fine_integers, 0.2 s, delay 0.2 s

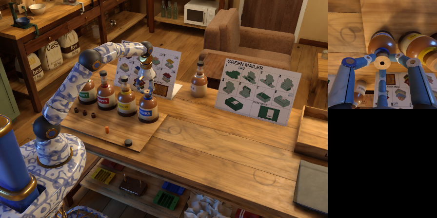R 602 -202 190, 0 0 -100, 48 88 0, 34, tips 0 -25 146, 21 13 146, -22 12 146. Base. Camera -624 -884 1118, 72 34 -60, 43 -90 0
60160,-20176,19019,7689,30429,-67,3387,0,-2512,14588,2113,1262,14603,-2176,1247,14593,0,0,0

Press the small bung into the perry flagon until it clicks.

60118,-20177,18993,7696,30438,-61,3941,0,-2846,14583,2422,1426,14645,-2497,1406,14578,18,0,0
